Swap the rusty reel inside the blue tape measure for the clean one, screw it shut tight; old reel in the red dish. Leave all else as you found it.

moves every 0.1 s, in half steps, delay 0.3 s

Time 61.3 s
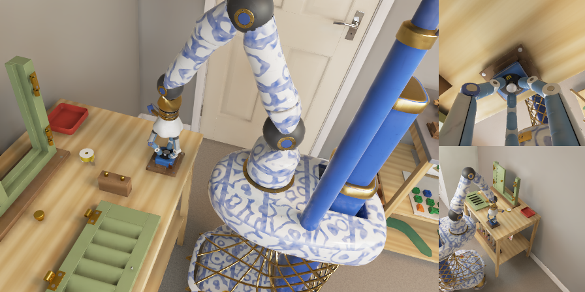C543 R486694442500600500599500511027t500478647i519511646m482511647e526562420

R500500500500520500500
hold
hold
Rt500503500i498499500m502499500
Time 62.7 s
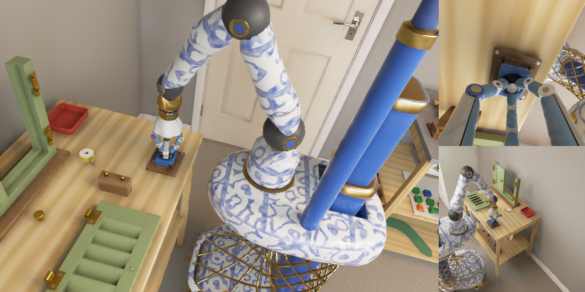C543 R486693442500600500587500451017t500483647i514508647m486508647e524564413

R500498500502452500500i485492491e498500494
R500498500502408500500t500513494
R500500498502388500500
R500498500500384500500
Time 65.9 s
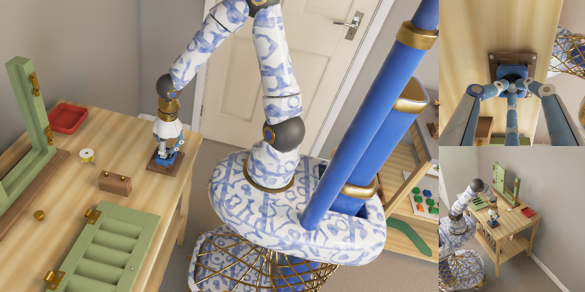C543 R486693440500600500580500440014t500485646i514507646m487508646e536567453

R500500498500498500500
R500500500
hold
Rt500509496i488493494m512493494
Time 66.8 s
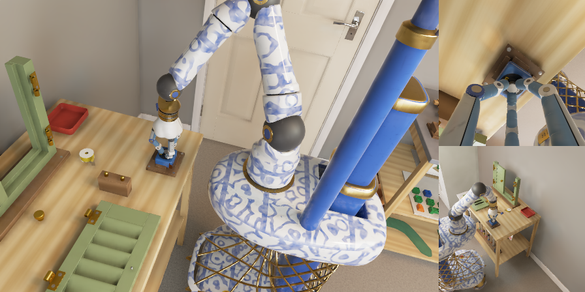C543 R486693440500600500599500487015t500485646i514508646m487508646e537570459

R500500500500594502500t500497499i503502499m497501499
R500498500498610502500t500497500m497501500
R500498500498614502500
R500498500500614502500t500498501i501500501m499501501
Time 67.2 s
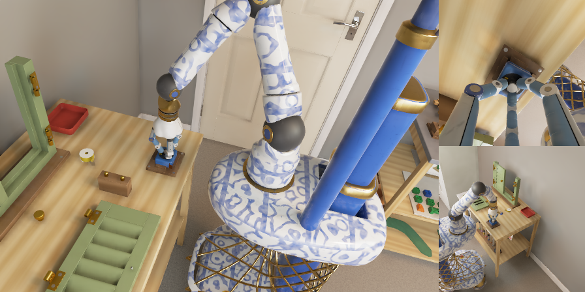C543 R486693440500600500595500469020t500483646i516509646m485509646e537569457

R500498500500612502500
R500500500498614502500t500499500m499501500
R500500500498614502500
R500498500498614502500
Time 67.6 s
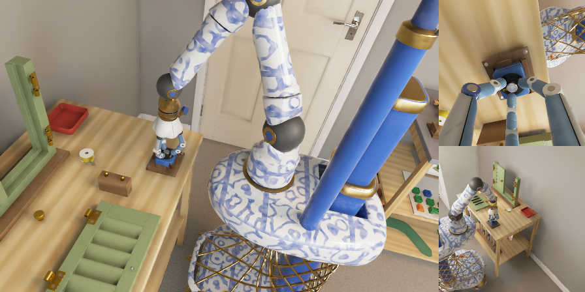C543 R486693441500600500538500407026t500480646i519511646m482510646e535565448

R500498500498614502500
R500500500498614502500
R500500500498612500500
R500500500498614500500
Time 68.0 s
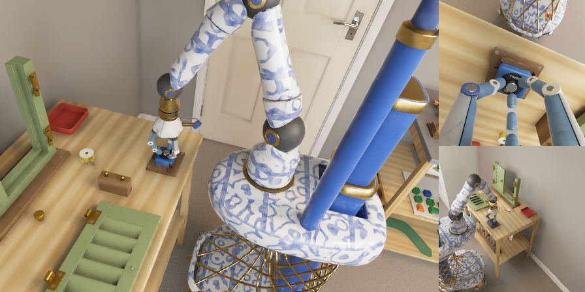C543 R486693441500600500452500412027t500479647i519510647m481511646e533563441

R500500500500614502500
R500500500500614502500
R500498500498614502500
R500498502498614502500
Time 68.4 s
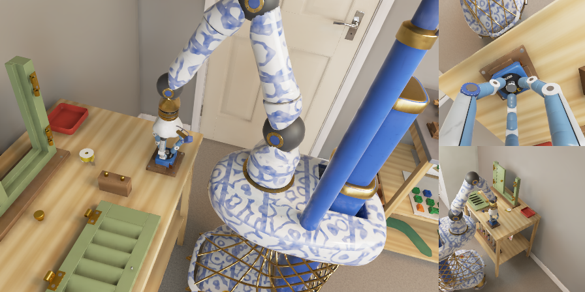C543 R486693441500600499402500482027t500479647i519510647m481511646e531562435

R500500500498614500500
R500500500498616500500
R500500500498612500500
R502500500500614502500
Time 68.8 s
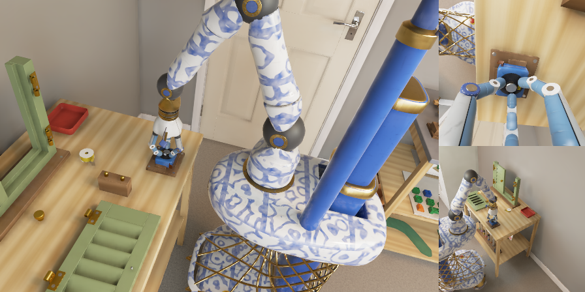C543 R486693441500600500423500564027t500479647i519510647m481511646e530562430

R502500500500612502500
R500500500498614500500
R500500500498614500500
R500500500500614500500
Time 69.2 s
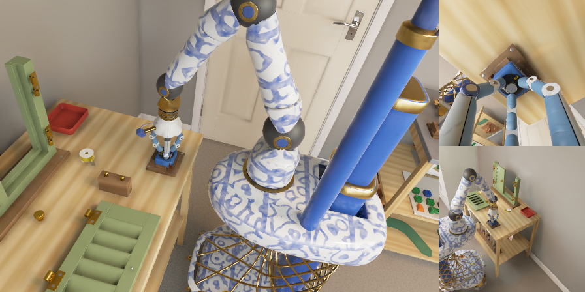C543 R486693441500600500502500600027t500479647i519510647m481511646e528562424

R500500500500614500500
R500502500500616500500
R500502500498614500500e491504480
R500500500498614500500
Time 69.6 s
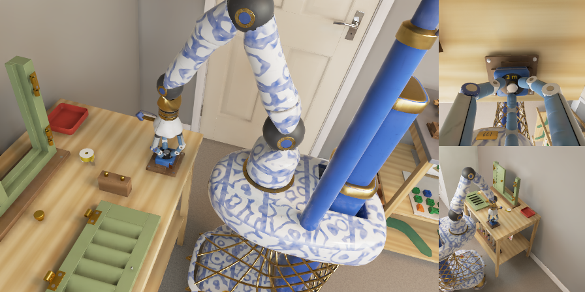C543 R486693442500600500578500562027t500479647i519510647m481511646e526562419

R502500500500606500500e486508465
R500500498500566500500
R500500498500522500500
hold
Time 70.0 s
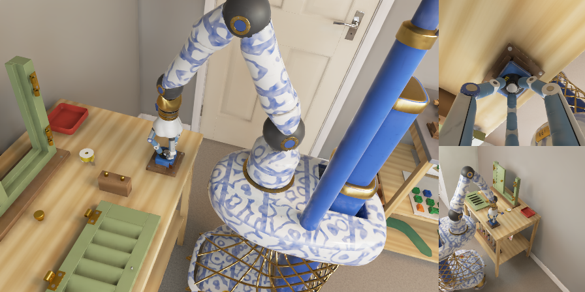C543 R486693442500600499598500479027t500479647i519510647m481511646e524563414

hold
R500500500t500503500i497499500m502499500
Rt500505500i495498500m504498500
Rt500505500i495498500
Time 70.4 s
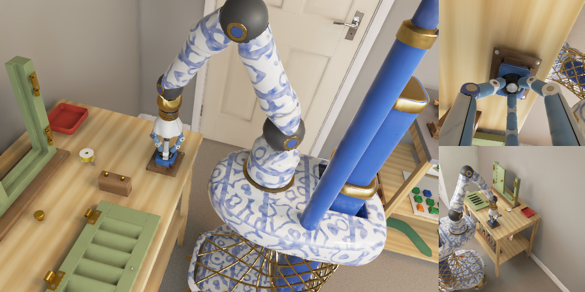C543 R486693442500600500587500451027t500479647i519510647m481511646e523564410

Rt500505500i495497500m504498500
Rt500500499i499499500m504498500
Rt500499499m504498500
Rt500502500i498498499m500499500
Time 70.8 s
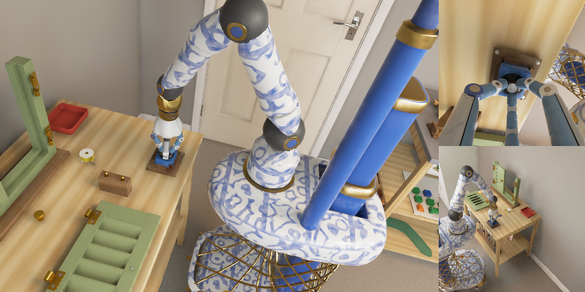C543 R486693442500600500587500451019t500483647i515509647m484509646e523564410

Rt500508498i491495496m505497497
Rt500512495i485492492m512493493
Rt500512494i484491491m514492492
R500500500500492500500t500512494m514492492
R500500500500452500500
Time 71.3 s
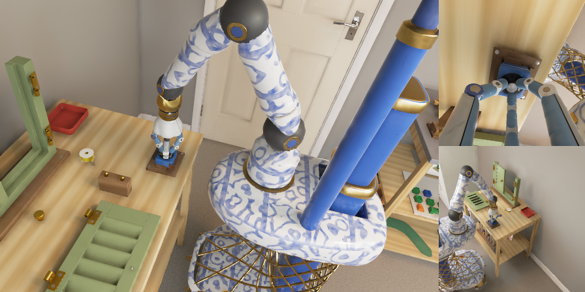C543 R486693442500600500587500451018t500483647i515508647m486508647e523564410

R500500500502408500500t500509496i488492493m511494494
R500498500502388500500m512494494
R500498500500386500500t500511495i486490492m514493492
R500498500500386500500t500512494i484489491m515492491
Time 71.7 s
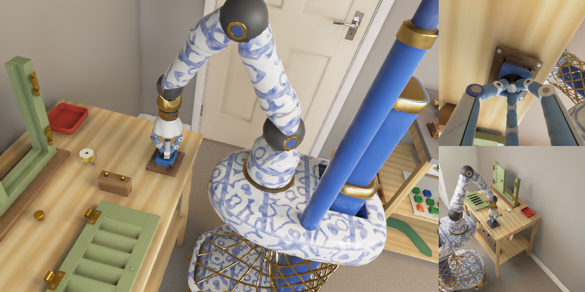C543 R486694442500600500594500466015t500485646i513509647m487508646e523564412

R500498500502384500500t500513494i484489490m516492491
R500500500502384500500
R498500500500386500500
R500498500500386500500
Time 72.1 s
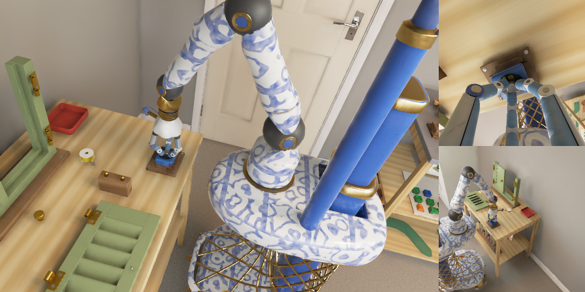C543 R486694442500600500592500540015t500485646i513508647m487508646e525563417

R500498500502386500500
R500500500502386498500
R500500500500386498500
R498498500500384500500
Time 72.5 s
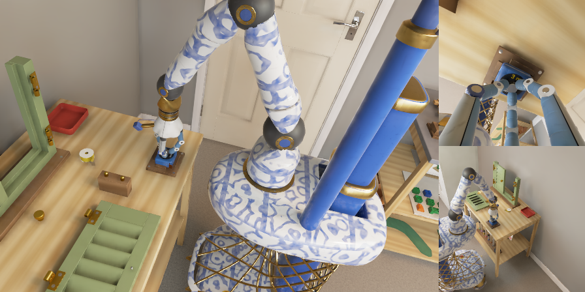C543 R486693441500600500515500599014t500485646i513509647m487508646e527562423

R498498500502386500500
R500500500502386498500
R500500500500386498500
R500498500500386498500
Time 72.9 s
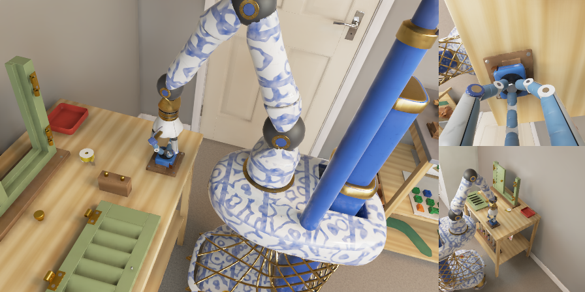C543 R486693441500600500432500574014t500485646i513508647m487508646e529562428

R500500500502386498500e511504529
R500500500502386498500
R500498500500386498500
R500500498500384498500
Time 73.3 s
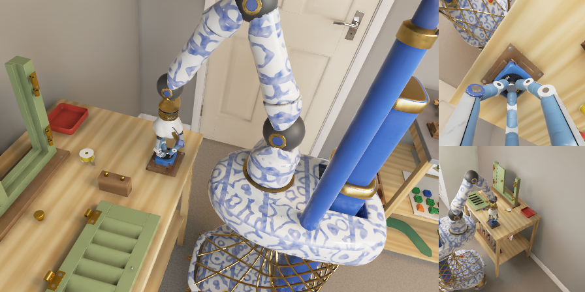C543 R486693441500600500400500494014t500485646i513508647m487508646e530562433

R500500500502386500500
R500500500502386500500
R500500498502384498500t499513493m516493491
R500500500500386498500
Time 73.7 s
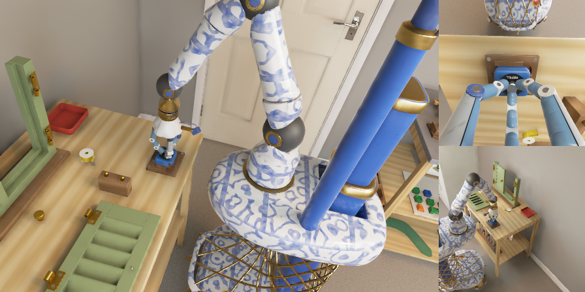C543 R486693441501600500441500419014t500485646i513508647m487508646e532563439

R500500500500388498500
R500500500502386498500
R500500498502386498500e510514542
R500500498502386498500
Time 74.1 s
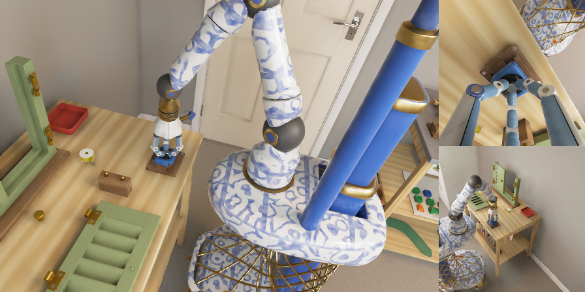C543 R486693441500600500526500403014t500485646i513508647m487508646e534564446

R500500500500394498500
R500500498500436498500
R500500500500478500500
hold
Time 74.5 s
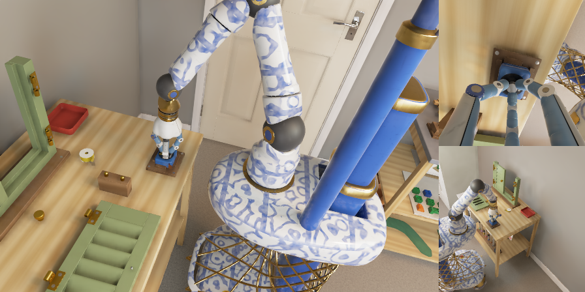C543 R486693440500600500591500460014t500485646i513508647m487508646e536567454

hold
R500500500500502500500t499510495i488492493m511494494
R500498500t500503498i496497498m504498498
R500498500500504500500t500499500i501500500m499500500
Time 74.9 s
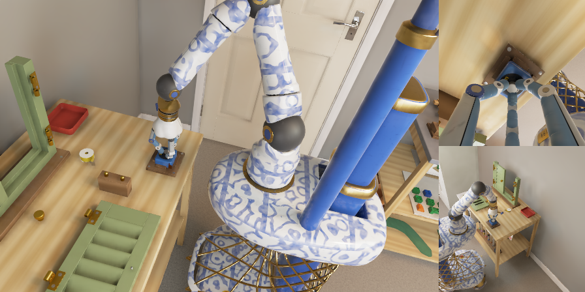C543 R486693440500600500599500488014t500485646i513508647m488508646e537569457

R500500500500512500500t500499500i501501500m499501500
R500500500500550502500t500499500i501501500m499501500
R500498500500592502500t500498500i501501500m498501500
R500498500498610502500t500496500i503502500m497502500
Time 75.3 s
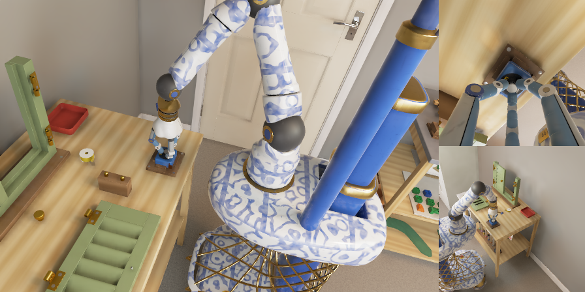C543 R486693440500600500599500486017t500484646i514509647m486509646e537569457

R500498500498616502500m498501500
R502500500498616502500m498501500
R500500500500614502500t500499500m498500500
R500498500500614502500
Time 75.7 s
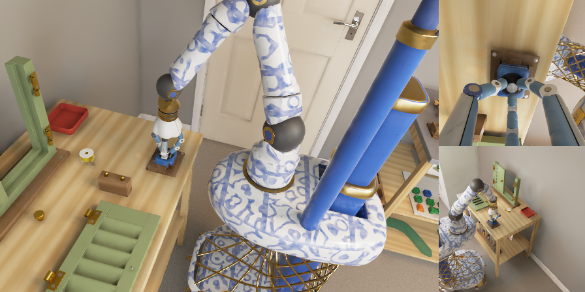C543 R486693440500600500574500433022t500481646i516510647m484510646e536566451

R500498500498614502500
R500500500498614502500
R498500500498614502500
R500498500498614502500
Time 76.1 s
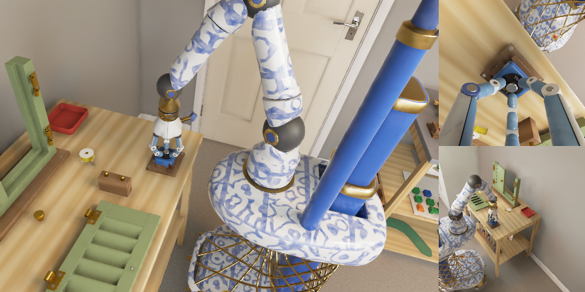C543 R486693441500600500494500400026t500479646i518511647m482511646e534563443

R500498500498612500500
R500500500498612500500
R500500500498614502500
R500500500500614502500
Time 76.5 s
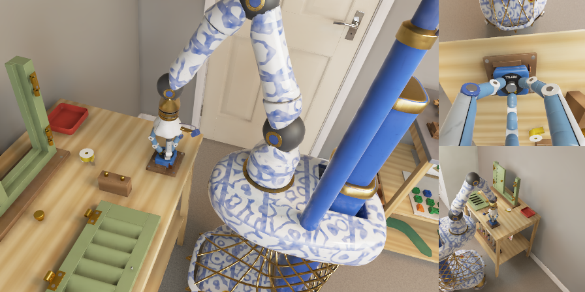C543 R486693441500600500419500442027t500479646i518511647m482511646e532562437

R500500500498614500500i501499499
R500500500498614500500
R502500502500614502500
R500500500500614502500
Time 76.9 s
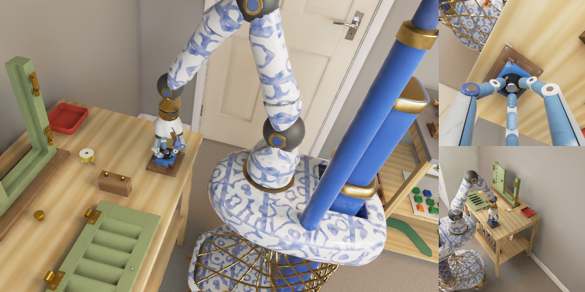C543 R486693441500600500403500526027t500479646i518511647m482511646e530562431

R500498500498614500500
R500500500498612500500
R500500500500614502500
R500500500500616502500
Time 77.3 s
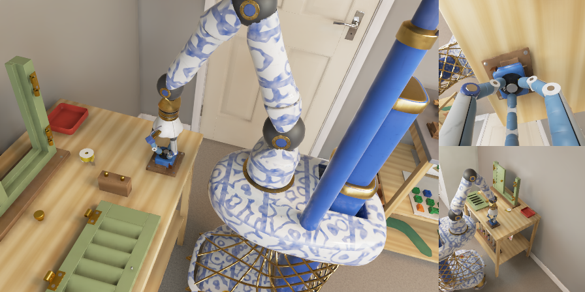C543 R486693441500600500459500591027t500479646i519510646m482511646e528562426

R502500500498614500500
R502500500498614500500
R500500500500614500500
R500502500500614500500
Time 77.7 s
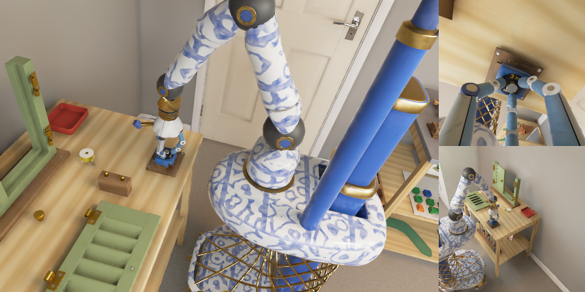C543 R486693442500600500534500594027t500479646i519510646m482511646e527562421

R500502500498614500500
R500500500498614500500
R500500500500606500500
R500502498500566500500
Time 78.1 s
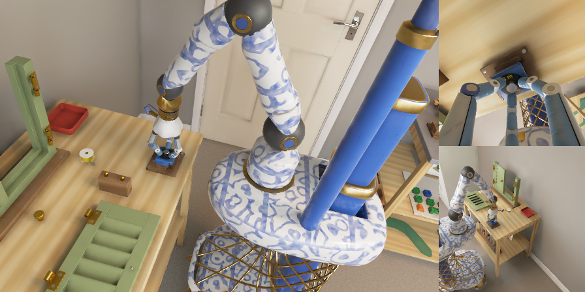C543 R486693442500600500597500522027t500479646i519510646m482511646e524563415

hold
hold
hold
Rt500503500i498500500m502499500
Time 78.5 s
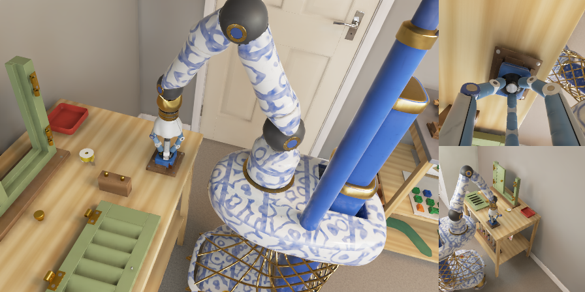C543 R486694442500600500588500452027t500479646i519510646m482511646e522564410

R500498500500500500500t500505500i496499500m504498500
hold
Rt500505500i496498500m504497500
Rt500499500i497498500m504497500
Rt500499500i499499500m504497500
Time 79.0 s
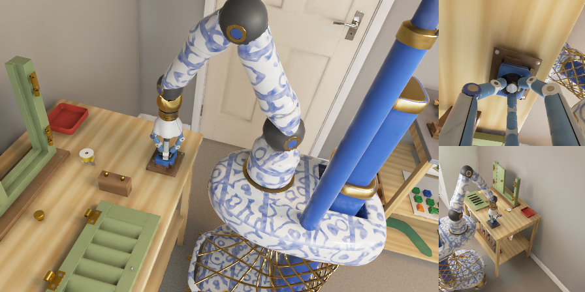C543 R486693442500600500587500451023t500482647i517510646m483510646e522564410

Rt500504498i497498498m503498498
Rt500510496i491494495m509495494
R500500502500492500500t500511495i488494494m511494493
R500500502500450500500t500510496
R500498500502408500500i489493494
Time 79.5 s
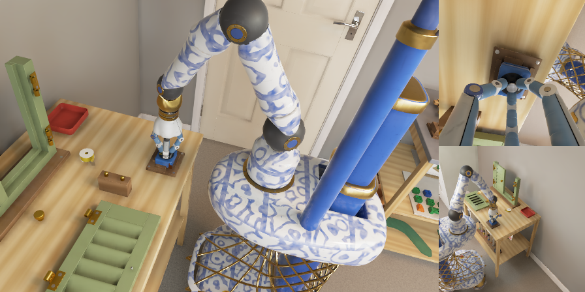C543 R486693442500600500587500451017t500483647i515509647m487507647e523564410

R500498500502390500500t500510496i489492494m512494494
R500498500502384500500t500511495i488490493m514493492
R500498500500384500500t500512494i486489492m516493491
R500498500500384500500t500512494i486489491
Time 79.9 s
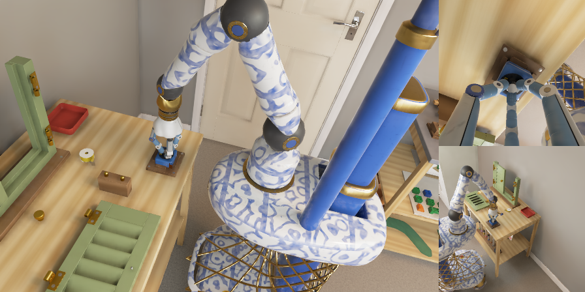C543 R486694442500600500599500486015t500485646i513509646m487507646e523564412

R500498500502386500500
R500498500502384500500
R500498500500386500500
R500498502500386500500
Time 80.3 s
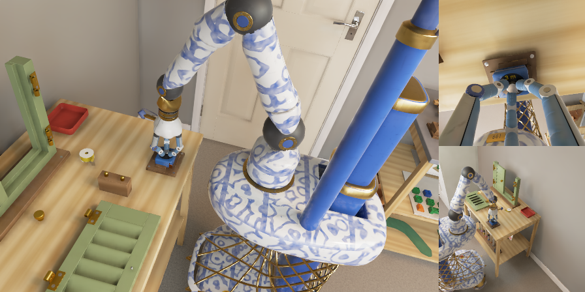C543 R486693442500600500581500559014t500485646i513509646m487507646e526563418

R500500500502386498500
R498500500502384498500
R498498500500386500500
R500498500500386500500
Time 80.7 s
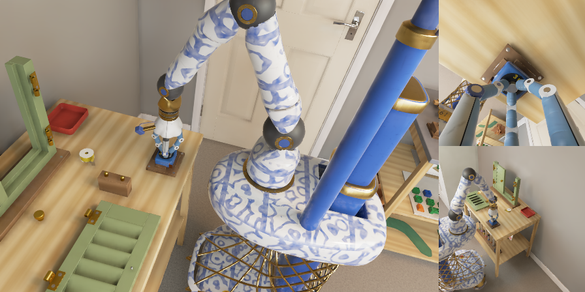C543 R486693441500600500493500600014t500485646i513509646m487507646e528562423

R500498500502384500500
R500498500502386498500
R500498500502386498500m516494491e509502530
R500500500500386498500
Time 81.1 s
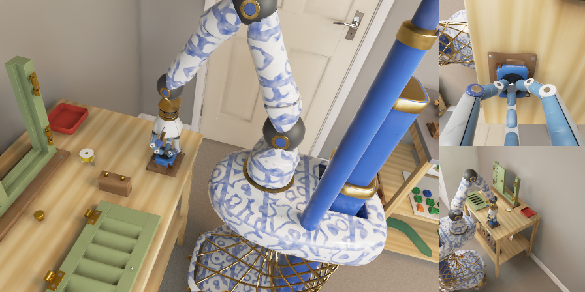C543 R486693441500600500418500557014t500485646i513509646m487507646e529562428

R500500500500386498500
R500498500502384500500
R500498498502386500500
R500500498502384498500
